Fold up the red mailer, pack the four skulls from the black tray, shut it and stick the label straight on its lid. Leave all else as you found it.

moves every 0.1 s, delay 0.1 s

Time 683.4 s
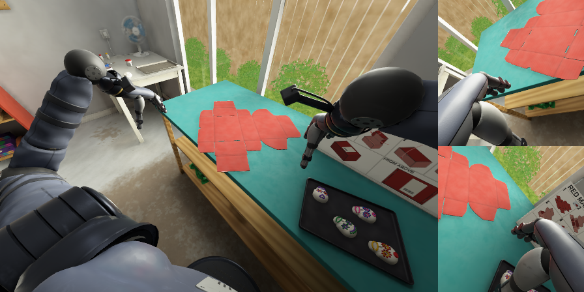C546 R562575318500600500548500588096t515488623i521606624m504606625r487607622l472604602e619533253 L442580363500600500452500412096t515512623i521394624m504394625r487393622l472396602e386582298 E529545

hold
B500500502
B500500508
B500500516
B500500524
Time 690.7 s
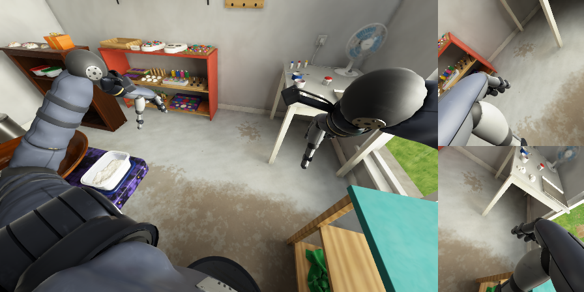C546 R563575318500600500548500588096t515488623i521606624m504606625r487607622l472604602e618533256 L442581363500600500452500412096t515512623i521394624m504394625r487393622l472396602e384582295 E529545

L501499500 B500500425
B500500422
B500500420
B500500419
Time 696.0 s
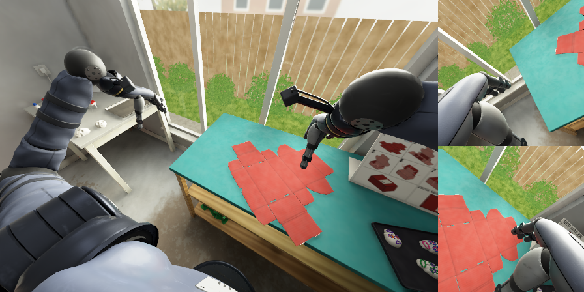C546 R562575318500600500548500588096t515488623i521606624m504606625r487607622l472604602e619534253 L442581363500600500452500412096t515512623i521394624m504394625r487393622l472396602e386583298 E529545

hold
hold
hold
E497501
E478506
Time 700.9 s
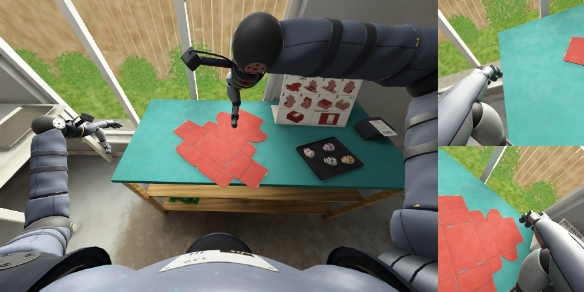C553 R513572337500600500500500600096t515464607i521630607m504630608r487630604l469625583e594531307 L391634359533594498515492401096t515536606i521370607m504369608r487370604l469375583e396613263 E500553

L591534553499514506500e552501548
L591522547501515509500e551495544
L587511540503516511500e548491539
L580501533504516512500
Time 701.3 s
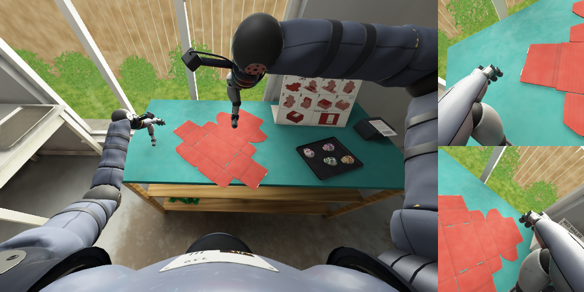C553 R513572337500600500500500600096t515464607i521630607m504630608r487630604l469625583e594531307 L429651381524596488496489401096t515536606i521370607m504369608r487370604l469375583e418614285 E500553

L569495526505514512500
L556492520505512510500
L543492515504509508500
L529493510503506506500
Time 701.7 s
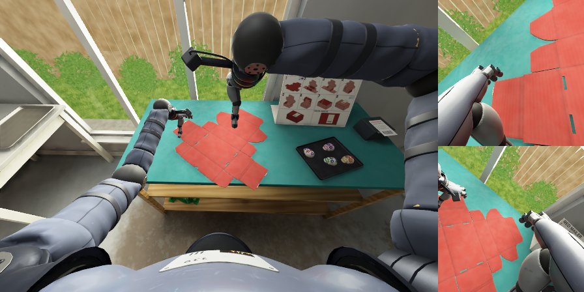C553 R513572337500600500500500600096t515464607i521630607m504630608r487630604l469625583e593531307 L459650394505599490475492403096t515536606i521370607m504369608r487370604l469375583e435608298 E500553

R499500500 L515496505502504503500
L505499501
L501500499501500500500
hold
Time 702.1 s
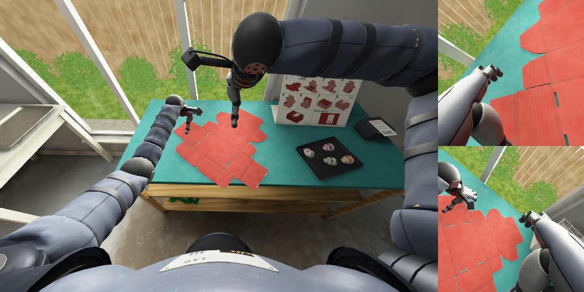C553 R513572337500600500500500600096t515464607i521630607m504630608r487630604l469625583e593531307 L467648397498600493470493405096t515536606i521370607m504369608r487370604l469375583e440605301 E500553

hold
L501500500
R499501499500500501500
R496502498498500503500
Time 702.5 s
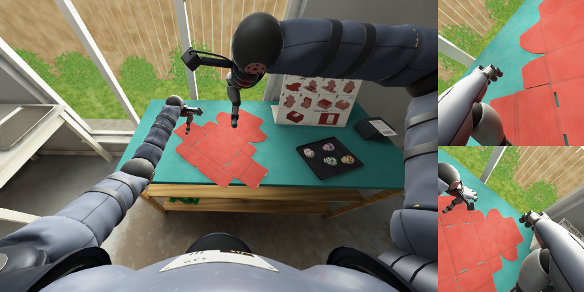C553 R513572337500600500500500600096t515464607i521630607m504630608r487630604l469625583e593531307 L467649397498600494470493405096t515536606i521370607m504369608r487370604l469375583e440605301 E500553

R492503497497500505500 L499499500
R488505496495500508500
R483507494493500511500
R480507492492500513500
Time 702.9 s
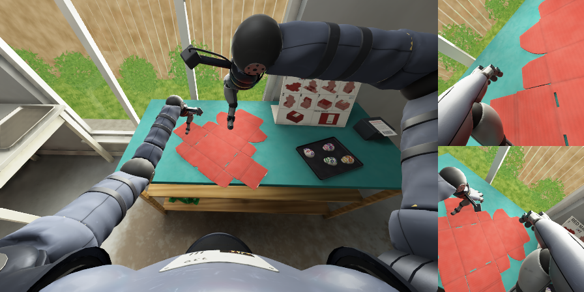C553 R509574336492600495500505600096t515464607i521630607m504630608r487630604l469625583e593533308 L467648397498600494470493405096t515536606i521370607m504369608r487370604l469375583e440605301 E500553

R476506490490501516500
R473505488488501519500
R471504487486502521500
R470501486484503523500
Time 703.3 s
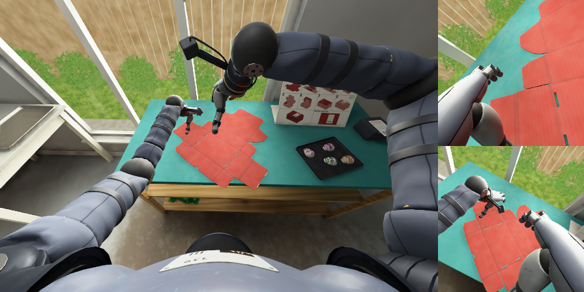C553 R499576331472595483498517599096t515464607i521630607m504630608r487630604l469625583e593541310 L467648397498600494470493405096t515536606i521370607m504369608r487370604l469375583e440605301 E500553

R469496486481504525500
R469491487479506527500
R470486489476507529500
R473481492473508531500
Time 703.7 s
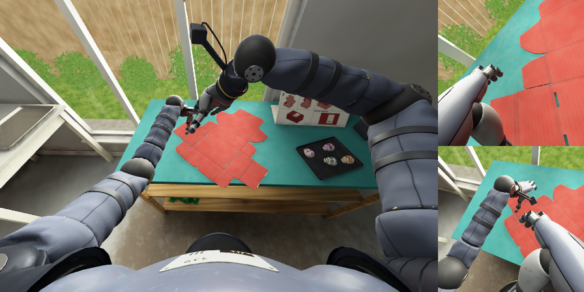C553 R482574324436566461492545589096t515464607i521630607m504630608r487630604l469625583e593553311 L467648397498600493470493405096t515536606i521370607m504369608r487370604l469375583e440605301 E500553

R478476497471509532500 L500500500
R484473503469510532500e500546492
R490471509466511533500
R497471514464510534500
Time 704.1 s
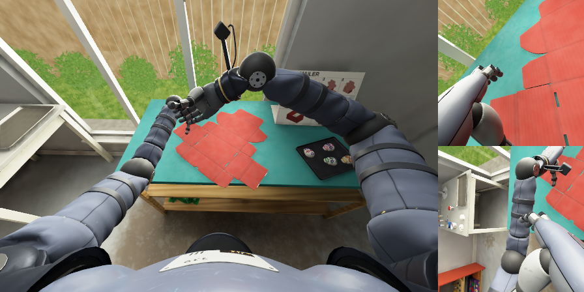C553 R471561322411508455474571565096t515464607i521630607m504630608r487630604l469625583e592571309 L467648397498600493470493405096t515536606i521370607m504369608r487370604l469375583e440605301 E500553

R502475518464509534500
R506481520465508533500
R507489519466506533500
R506497515467505533500
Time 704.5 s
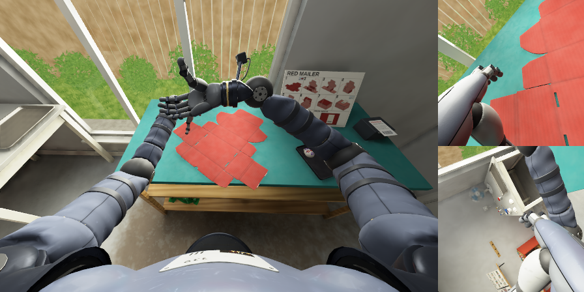C553 R472548331419444481441576528096t515464607i521630607m504630608r487630604l469625583e590592302 L467648397498600493470493405096t515536606i521370607m504369608r487370604l469375583e440605301 E500553

R503505511469505532500e476549470
R500512507470505530500e471546467
R499519505470507528500e465546461
R501525506467509527500
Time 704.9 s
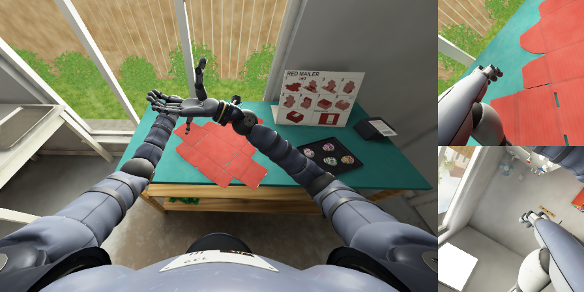C553 R475548338455413522411546503096t515464607i521630607m504630608r487630604l469625583e579613289 L467649397498600493470493405096t515536606i521370607m504369608r487370604l469375583e440605301 E500553

R507533512462511526500
R517542521456512526500e466529454
R527550528453512527500e471521458
R535556529453512529500e479513468
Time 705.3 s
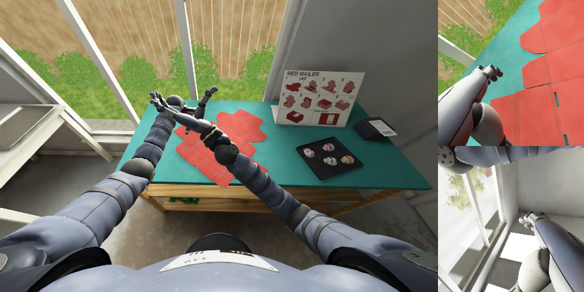C553 R481563347497433574400507503096t515464607i521630607m504630608r487630604l469625583e564629270 L467648397498600493470493405096t515536606i521370607m504369608r487370604l469375583e441605301 E500553

R541559526454513531500e487508476
R544559521457515533500e492505484
R545557514461518535500e495503489
R545554506465520535500e497502491
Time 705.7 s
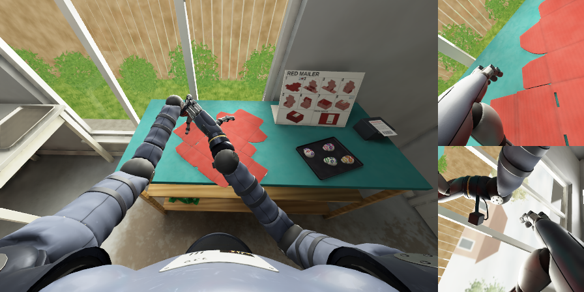C553 R499592359531503595409471530096t515464607i521630607m504630608r487630604l469625583e557634258 L467648397498600494470493405096t515536606i521370607m504369608r487370604l469375583e440605301 E500553

R543550500469522534500e499502493
R540545495473524532500e500501496
R536540490476525530500e500501497
R532535486479525528500e500501497
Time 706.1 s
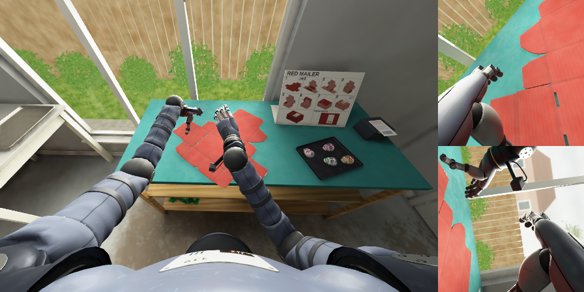C553 R518618358540564566447458573096t515464607i521630607m504630608r487630604l469625583e557635254 L467648397498600493470493405096t515536606i521370607m504369608r487370604l469375583e440605301 E500553

R528532484481525525500e500501498
R525528482483526522500e500500498
R522524481485525519500e500500498
R519521481487523517500e500500498
